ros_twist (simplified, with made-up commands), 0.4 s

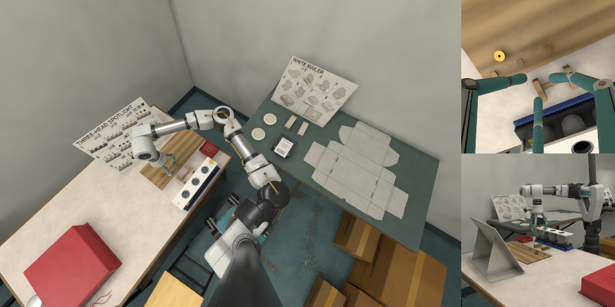R 549 36 118, -1 -1 -100, -70 -71 2, 40, tips 0 -26 199, 23 13 199, -23 13 199. Base. Camera 133 -44 987, 25 -25 -93, -70 -71 0

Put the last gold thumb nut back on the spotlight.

twist: {linear: {x: 0.088, y: 0.125, z: -0.129}, angular: {x: 0.00, y: -0.01, z: 1.43}}
gripper: {position: 0.040}
thumb: {thumb_x: 0.000, thumb_y: 0.000, thumb_z: 0.000}
index: {index_x: 0.000, index_y: 0.000, index_z: 0.000}
middle: {middle_x: 0.000, middle_y: 0.000, middle_z: 0.000}
cmd_vel: {linear: {x: 0.000, y: 0.000}, angular: {z: 0.000}}
